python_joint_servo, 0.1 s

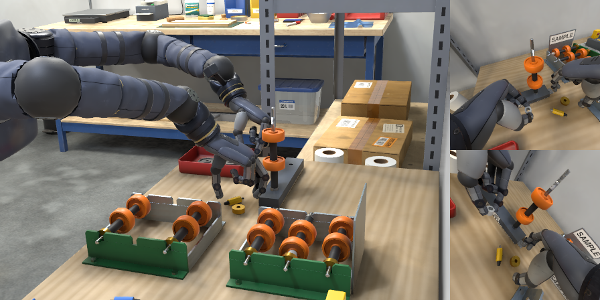R joints 97 18 -111 89 60 -55 73, 612 -3 50, 0 0 -100, 97 22 0, 60, tips 15 9 124, 24 84 126, 7 84 125, -10 40 66, -22 39 60. L joints 83 47 -89 94 77 -42 52, 621 127 84, -7 -45 -89, -99 14 1, 4, tips 15 -31 124, 16 -55 126, 7 -44 67, -10 -40 60, -21 -39 54. Torso joints 627. Base. Camera 805 -1070 523, -19 92 -33, 98 18 -4
right.servo_j([1.698, 0.311, -1.936, 1.556, 1.050, -0.965, 1.279])
right.gripper.move(0.060)
right.move_thumb(0.015, 0.009, 0.124)
right.move_index(0.024, 0.084, 0.126)
right.move_middle(0.007, 0.084, 0.125)
right.move_ring(-0.010, 0.040, 0.066)
right.move_little(-0.022, 0.039, 0.060)
left.servo_j([1.440, 0.826, -1.554, 1.640, 1.341, -0.733, 0.901])
left.gripper.move(0.004)
left.move_thumb(0.015, -0.031, 0.124)
left.move_index(0.016, -0.055, 0.126)
left.move_middle(0.007, -0.044, 0.067)
left.move_ring(-0.010, -0.040, 0.060)
left.move_little(-0.021, -0.039, 0.054)
torso.move(0.627)
base.move(0.000, 0.000, 0.000)

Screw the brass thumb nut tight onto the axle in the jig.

right.servo_j([1.699, 0.311, -1.936, 1.555, 1.052, -0.965, 1.278])
right.gripper.move(0.061)
right.move_ring(-0.010, 0.041, 0.066)
right.move_little(-0.021, 0.039, 0.059)
left.servo_j([1.550, 0.778, -1.544, 1.641, 1.283, -0.850, 1.103])
left.gripper.move(0.000)
left.move_thumb(0.017, -0.043, 0.121)
left.move_index(0.018, -0.043, 0.121)
left.move_middle(0.007, -0.044, 0.065)
left.move_ring(-0.010, -0.041, 0.057)
left.move_little(-0.021, -0.039, 0.053)
